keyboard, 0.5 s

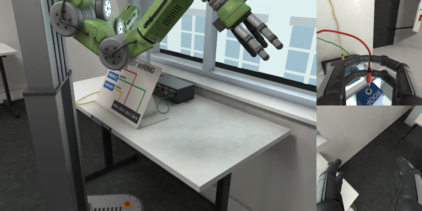R 264 147 707, 67 71 -23, -14 -18 -97, 126, tips 18 -74 147, 18 74 147, -18 74 147, -18 -74 147. L -257 328 1748, -44 77 47, -49 -64 59, 0, tips 19 7 130, 18 -5 131, -18 -11 129, -18 12 129. Base. Camera 609, 0 39 92, 100 0 0

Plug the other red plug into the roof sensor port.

L> d13 w11
